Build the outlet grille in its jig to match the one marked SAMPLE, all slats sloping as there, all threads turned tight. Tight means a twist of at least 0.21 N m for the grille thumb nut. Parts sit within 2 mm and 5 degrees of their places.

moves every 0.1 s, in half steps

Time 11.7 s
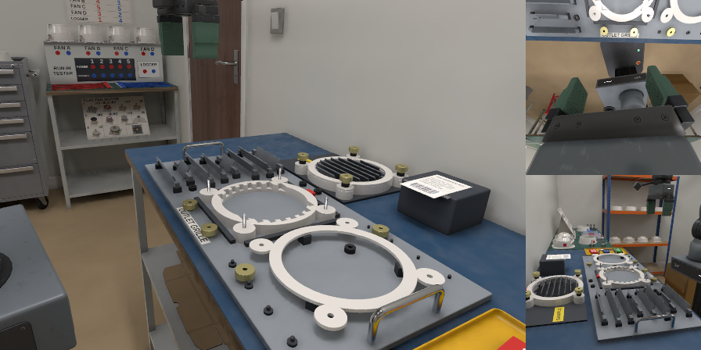C520 R471506403500600499564500423094e413447343

hold
B505500494
B517500479
R504502502 B530499461
B540498447
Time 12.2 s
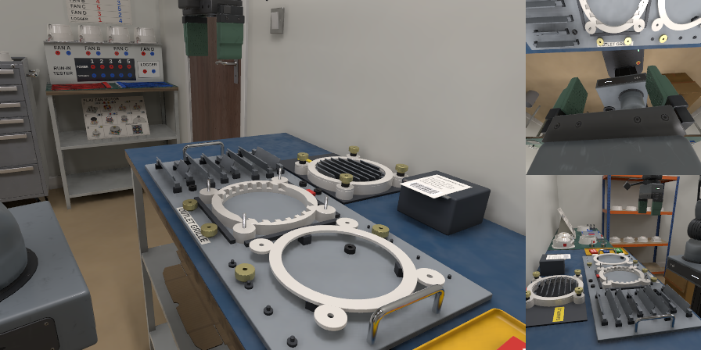C520 R484506403500600499558500418094e419447346

B543498444
R502500499 B539498452
B528499466
B513500485
R494498500
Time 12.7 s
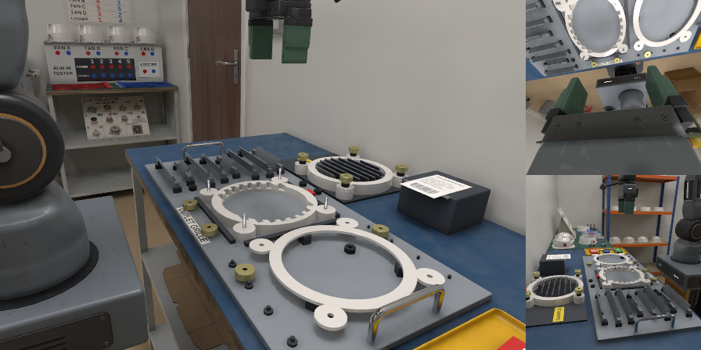C520 R506506399499600500547500412094e436447352

hold
hold
hold
hold
hold
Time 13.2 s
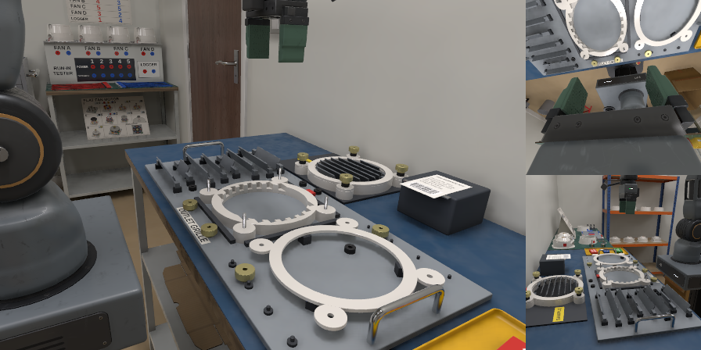C520 R505506399500600500547500412094e436447352

R500508500e500508500
R500522500e500522500
R500536500e500536500
R500548500e500542500
R500554500e501542502
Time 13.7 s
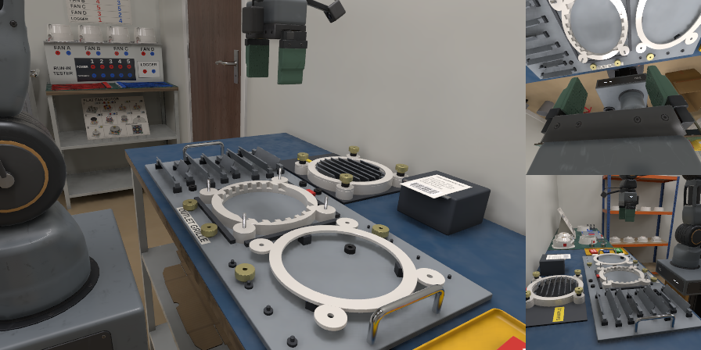C520 R505515399500600500547500412094e436454352

R500546500e500540500
R500540500e500540500
R500538500e500540500
R500538500e500540500
R500536500e500540500
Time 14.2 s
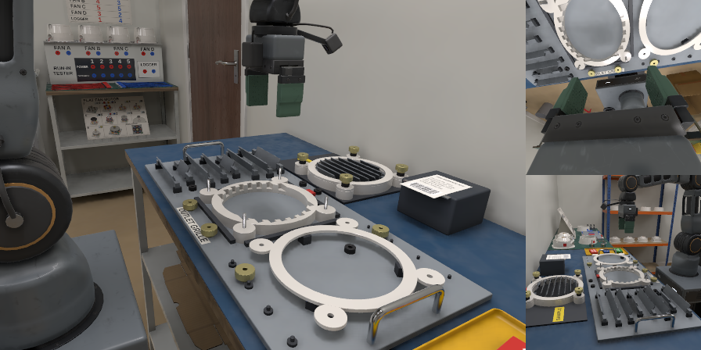C520 R505525399500600500547500412094e436465352

R500526500e499540498
R500512500e499526498
hold
hold
hold
hold
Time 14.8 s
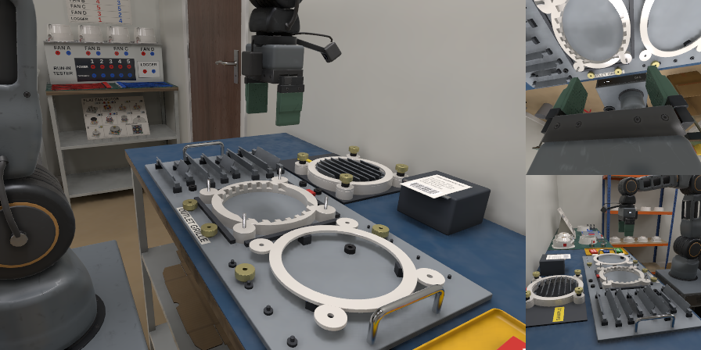C520 R505529399500600500547500412094e436471352

R495510515500490503460
R487518537497476505460
R480530562495460510460
R472540583496446514500
R468548597499438517460
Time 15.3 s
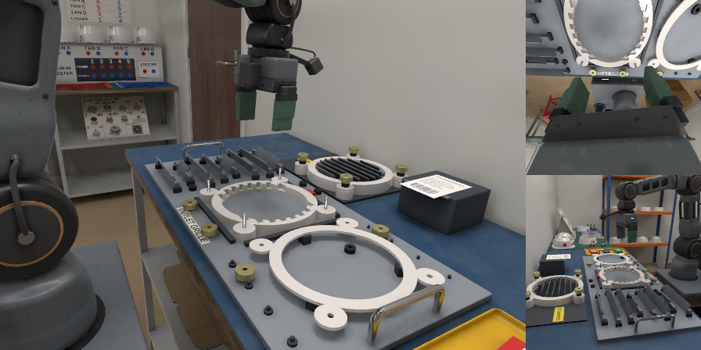C520 R501535412493600496570502429083e442472359

R466550601500436518460
R467550603501434520460
R467550603503434521460
R466550604504434523460
R465550602507436523466
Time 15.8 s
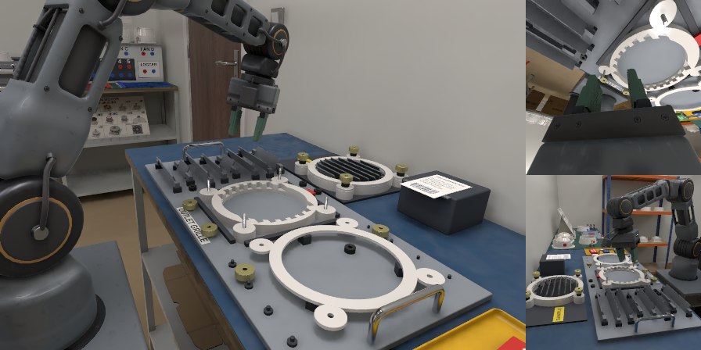C520 R492548440479597488597519483038e453482381

R465550602510436523500
R468548600511438525500
R471548592511444525500
R476544576511454522500
R484540548509470513500
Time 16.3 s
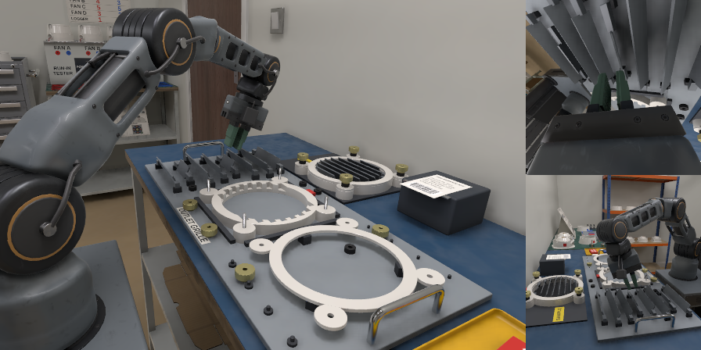C520 R484561466466592481585539537013e459502403

R494534524505486506500
R499522508
R500510503
hold
R500500500
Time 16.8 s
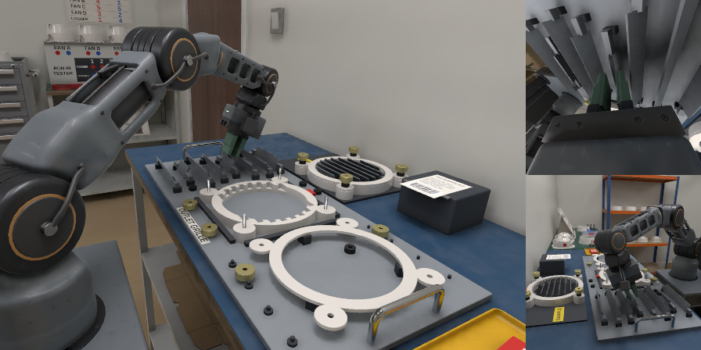C520 R483567469465592481581540543013e460506406

hold
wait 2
R499508498
R497518497
R493522495
R493520495500500500487
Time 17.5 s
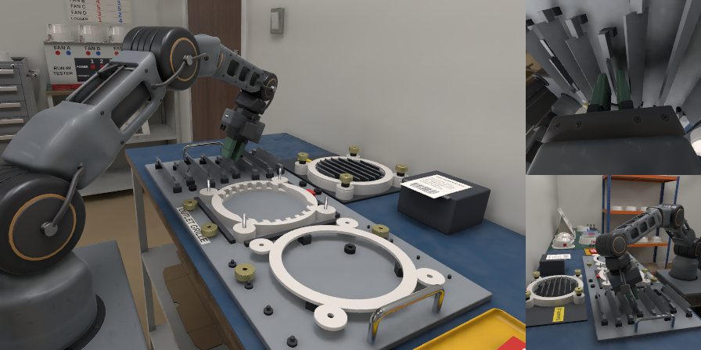C520 R482570469465592481581540543013e460506406

R495510497
hold
R500500500
R501498502
R500478500
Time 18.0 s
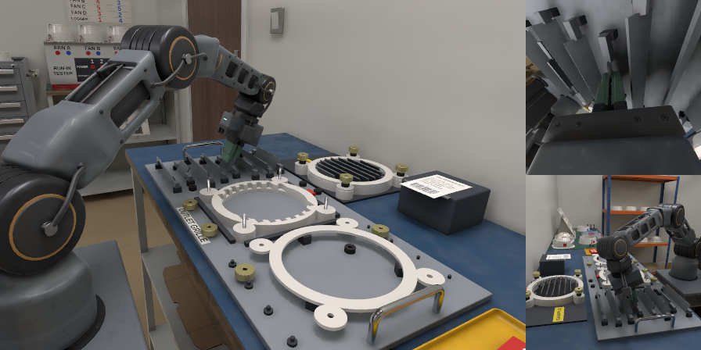C520 R482571468465592481581540543002e459506406

R502458499
R505448496500506497500
R508452491496516493500
R517468477491540484500
R528486465488564474500
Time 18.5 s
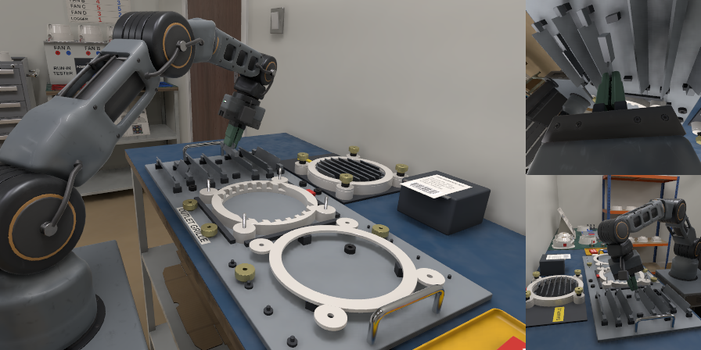C520 R484560466468593483589536528002e458500402

R535496459488576471500
R537500457489580469500
R535500459492580473500
R535500459496580474500
R535500459499582474500
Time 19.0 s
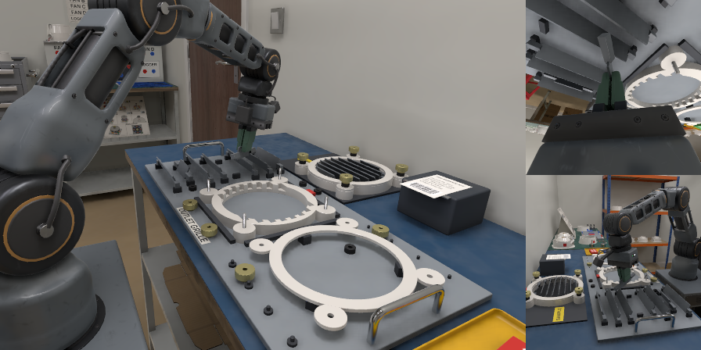C520 R493560454485599493589510455002e456488390

R534500457500584476500
R534498457503584479500
R535498459507582481500
R537500457511582482500
R535500459514584483500
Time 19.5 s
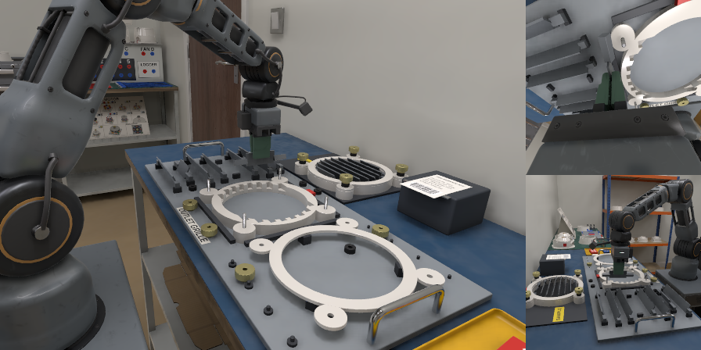C520 R503560443503600502531501405002e452480379

R535498459517584486500
R535498459519582486500
R534500457522582489500
R534500457526582490500
R535498459529580491500
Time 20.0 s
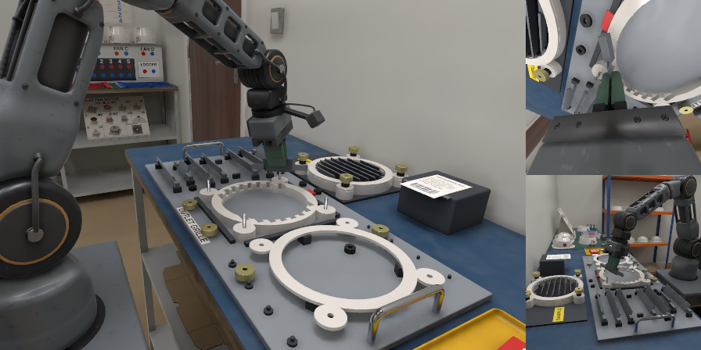C520 R512560431522597512455521413002e449476369

R534500460530578492500
R531508462529568496500
R526518469524556497500
R514528483514532498500
R503534495504510499500
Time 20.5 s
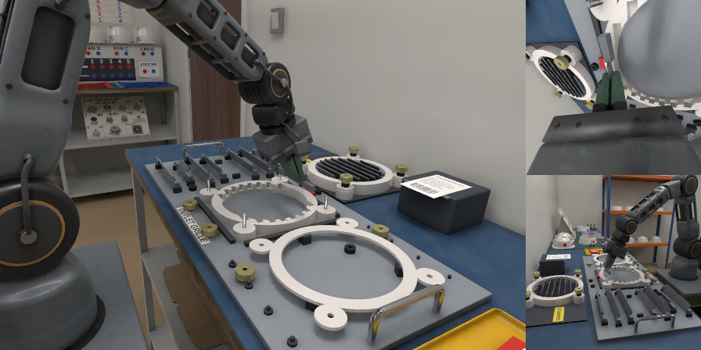C520 R519563422534592518419539456002e448474365

R500524500502502499500
R500512500
hold
hold
hold
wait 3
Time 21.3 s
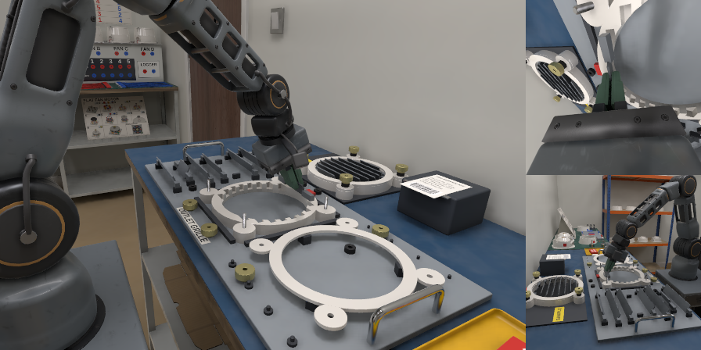C520 R519567422535592519419540457002e449475366

R497504500
R496508498498498501500
R497510500
R500510500500500500500
R501510502
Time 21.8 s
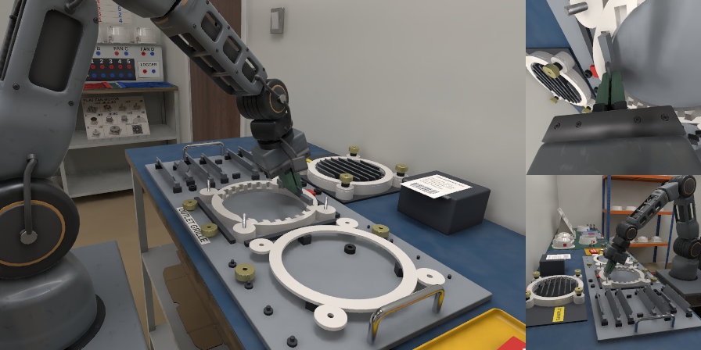C520 R519569422535592518419539456002e449475366

R501510502
R501512502
R502512499
R502510499
R500508500
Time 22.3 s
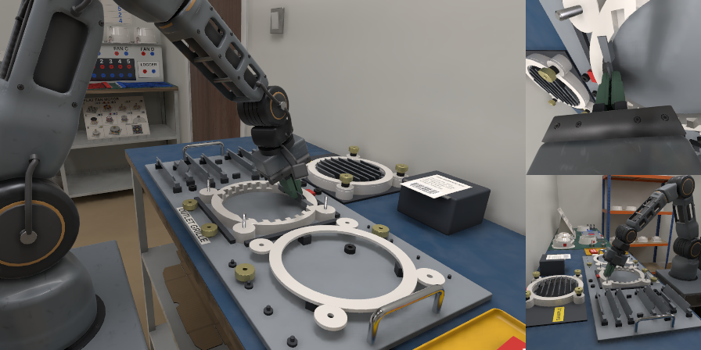C520 R519572422535592518419539456002e451476368

hold
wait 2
R500500500500500500510
R500500500500500500508
hold
hold
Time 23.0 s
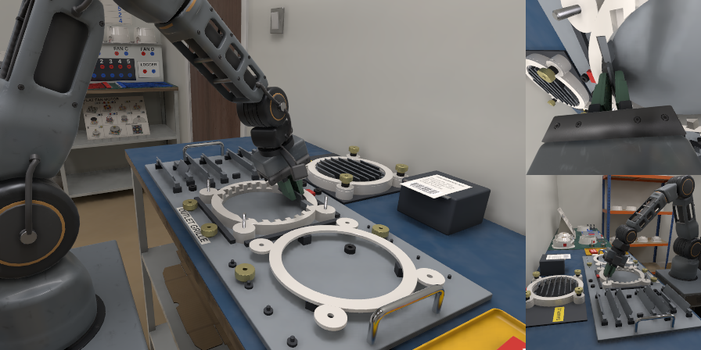C520 R519572422535592519419539456012e451476368

R497492497
R492476497
R489462496
R492454499
R494460518499500508510
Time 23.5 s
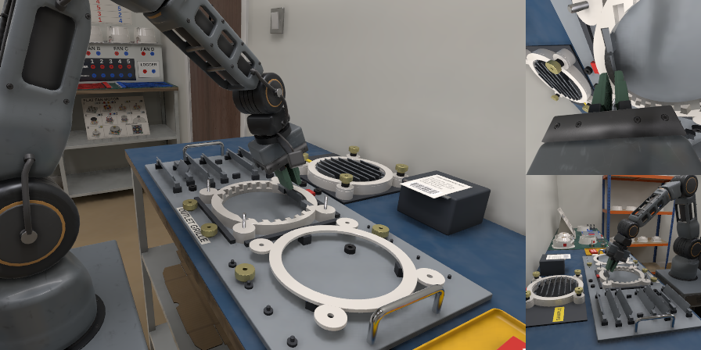C520 R517565421535592519419539456009e447474364

R492474549499500517500
R489490579498498525500
R483498599499498533500
R483502608500498537500
R481502612502498538500
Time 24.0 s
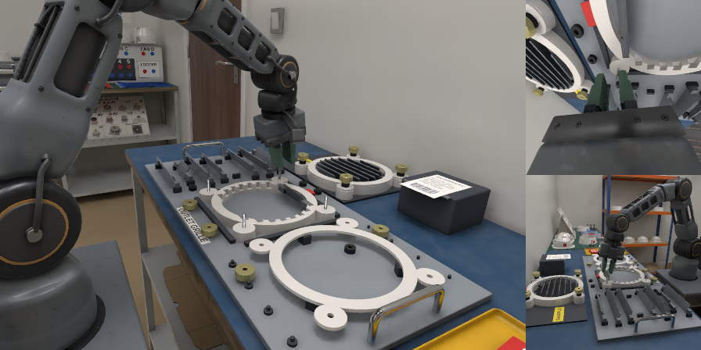C520 R514562443510598518412517456019e455481377

R481502612502498538500
R481502612500498537500
R481502606499498535500
R485502595499500533500
R488506577502500527500
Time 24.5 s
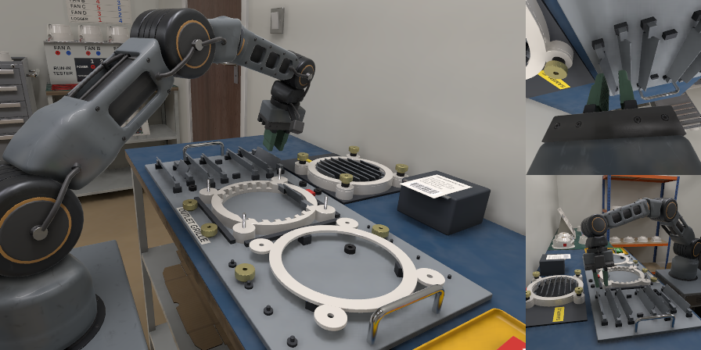C520 R509562472477596517412487454019e468503398

R492514552503500519500
R495516528501500510500
R498512513
R501506504
hold
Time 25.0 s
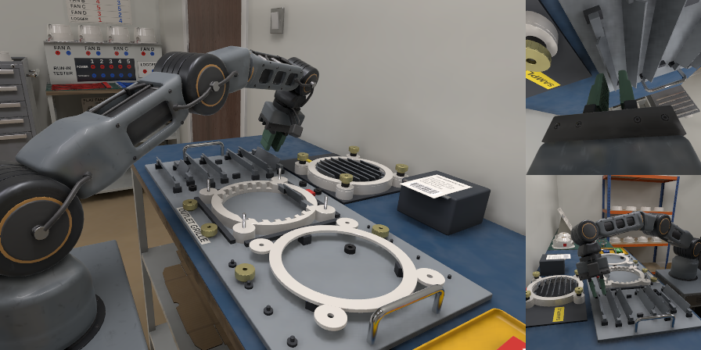C520 R508565480468593518414479454019e472516405

hold
R500500500
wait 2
R497512503
R493524504
R491528505
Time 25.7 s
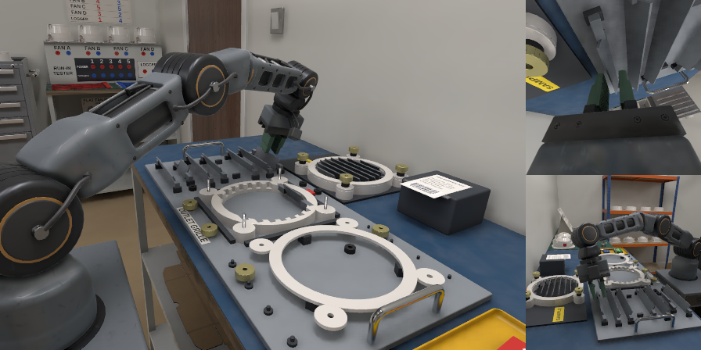C520 R507567481468593518414479454019e471516405

R493522504501500502481
R494514502
R498504501500500500500
hold
hold
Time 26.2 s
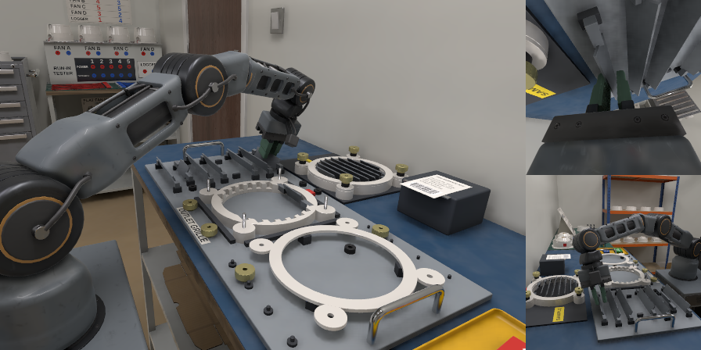C520 R506570481468593518414479454009e471516405

hold
R500496500
R500478500
R502458499
R500450494502494496500
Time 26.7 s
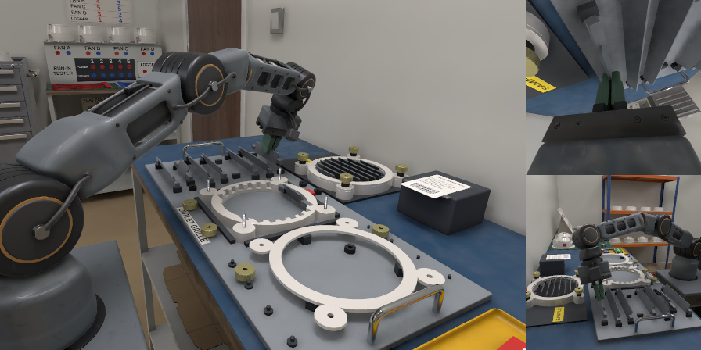C520 R506566481468593518414479454002e471515405

R501454486503482492500
R505468469508458482500
R509486452510436472500
R508496445511426467500
R507500444508422467500
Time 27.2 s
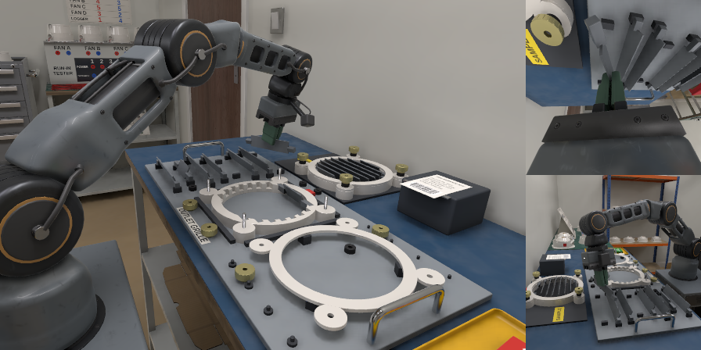C520 R508559472480597514440499420002e466502398

R508500442504420468500
R508500442502420469500
R508500442498420470500
R510500444494418471500
R510500444489418472500
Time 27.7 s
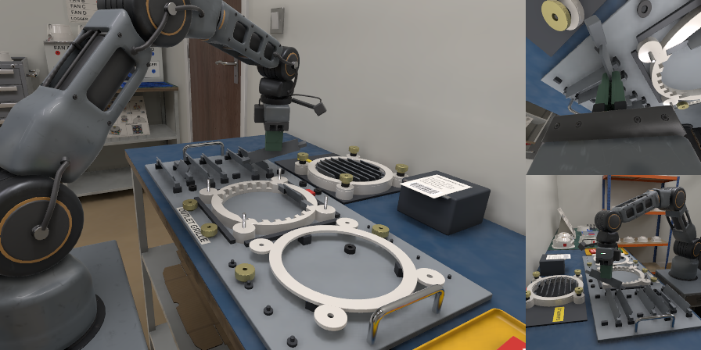C520 R510559456501600507515507401002e459488388

R508500442488420474500
R507498444485420476500
R508498445480420477500
R510500444477420477500
R508498442475420477500
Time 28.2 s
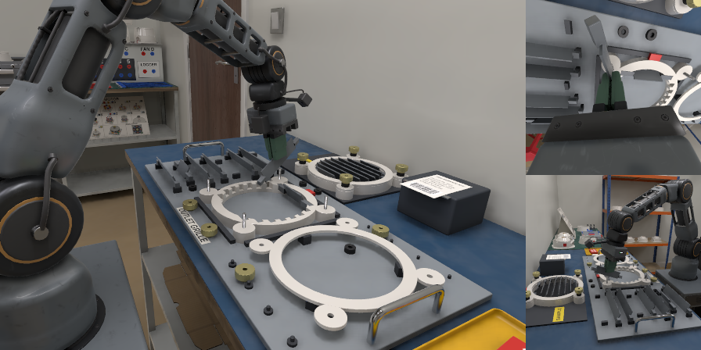C520 R512559440521598500578483440002e452480378

R508498442470422478500
R508498445467424481500
R508498445463424482500
R507500444461426483500
R506508449464436486500
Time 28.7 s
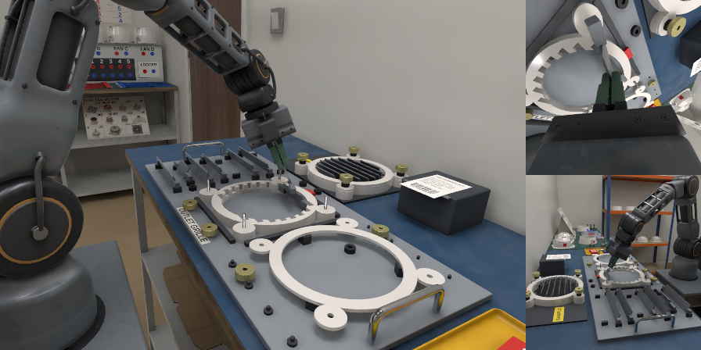C520 R514559425541591493590460516002e446475370

R507518459468450488500
R504530478481472493500
R500534494
R500524500
R500512500
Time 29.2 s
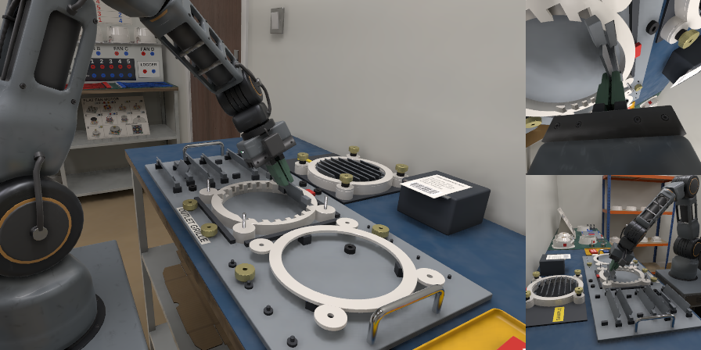C520 R515566420548587490581460543002e446475370

hold
hold
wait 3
R500502500
R497504500
R497508500500498500500
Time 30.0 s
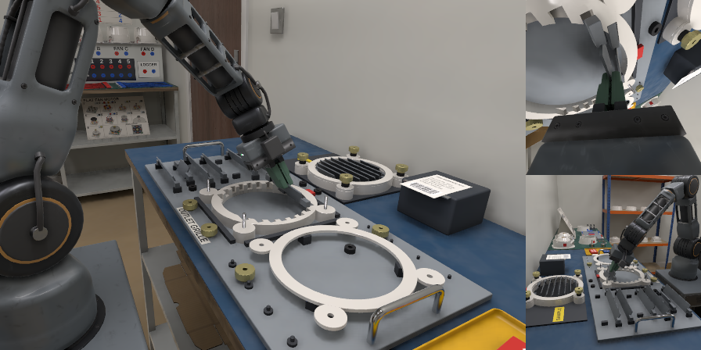C520 R514567419548587490581460543002e446475370

R499510498
R500510500
R501510502
R501510502
R503512500
